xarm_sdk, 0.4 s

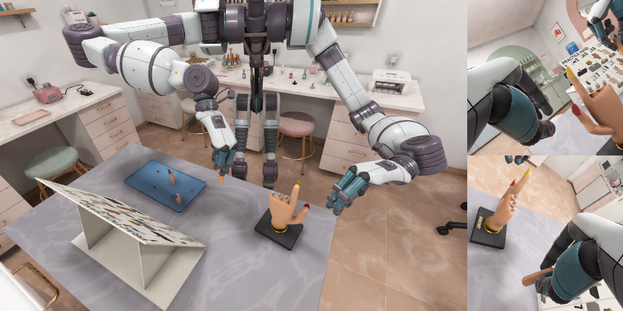R 652 -79 216, 13 -16 -98, 81 59 1, 2, tips 22 42 152, 24 74 154, 9 55 78. L 748 240 192, 35 -57 -74, -40 63 -67, 10, tips 22 -43 153, 30 -73 155, 6 -73 155. Base. Camera 1125 47 646, -77 -13 -62, -13 99 -6
right.set_servo_cartesian([652.4, -79.2, 215.6, 179.3, 12.1, 125.8])
right.set_gripper_position(14)
right.move_thumb(21.7, 42.3, 152.3)
right.move_index(23.9, 73.9, 154.3)
right.move_middle(9.0, 55.5, 78.4)
left.set_servo_cartesian([747.5, 240.2, 192.2, -138.1, -0.2, -147.8])
left.set_gripper_position(69)
left.move_thumb(21.8, -43.0, 153.5)
left.move_index(29.6, -73.0, 154.9)
left.move_middle(6.0, -73.3, 154.7)
base.move(0.0, 0.0, 0.0)

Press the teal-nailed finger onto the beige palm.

right.set_servo_cartesian([670.7, -20.5, 236.8, 178.6, 12.4, 106.8])
right.set_gripper_position(0)
right.move_thumb(22.7, 50.5, 149.9)
right.move_index(25.7, 65.7, 151.6)
right.move_middle(9.0, 54.6, 78.9)
left.set_servo_cartesian([748.0, 240.4, 193.8, -138.0, -0.1, -147.8])
left.set_gripper_position(71)
left.move_thumb(21.6, -43.1, 153.5)
left.move_index(29.6, -72.7, 154.9)
left.move_middle(6.0, -73.6, 154.8)
base.move(-0.1, 0.1, 0.0)
